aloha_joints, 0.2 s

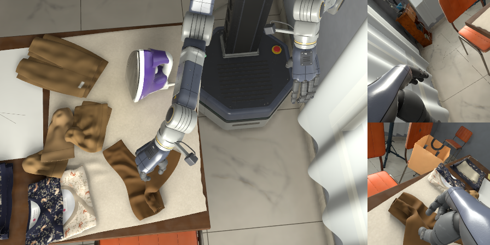R joints 19 43 -5 48 -24 -61 61, 648 -441 105, 17 3 -98, 41 -91 4, 14, tips 15 26 124, 15 67 125, 6 43 74, -10 40 66, -21 39 59. L joints -35 18 -7 108 -22 -96 34, 428 -4 199, 0 0 -100, -100 0 0, 96, tips 15 12 123, 21 -106 124, 4 -106 125, -13 -107 122, -28 -104 102. Torso joints 628. Camera 946 -378 1320, -35 3 -94, 9 100 0
[-0.603, 0.312, -0.123, 1.880, -0.378, -1.674, 0.590, 1.00, 0.015, 0.012, 0.123, 0.021, -0.106, 0.124, 0.004, -0.106, 0.125, -0.013, -0.107, 0.122, -0.028, -0.104, 0.102, 0.329, 0.752, -0.093, 0.845, -0.426, -1.059, 1.072, 0.15, 0.015, 0.026, 0.124, 0.015, 0.067, 0.125, 0.006, 0.043, 0.074, -0.010, 0.040, 0.066, -0.021, 0.039, 0.059, 0.628]

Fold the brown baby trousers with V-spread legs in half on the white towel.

[-0.603, 0.313, -0.123, 1.879, -0.378, -1.674, 0.590, 1.00, 0.015, 0.012, 0.123, 0.021, -0.106, 0.124, 0.004, -0.106, 0.125, -0.013, -0.107, 0.122, -0.028, -0.104, 0.102, 0.333, 0.609, -0.113, 1.053, -0.377, -1.103, 0.916, 0.15, 0.015, 0.026, 0.124, 0.015, 0.068, 0.125, 0.006, 0.043, 0.074, -0.010, 0.040, 0.066, -0.021, 0.039, 0.059, 0.628]
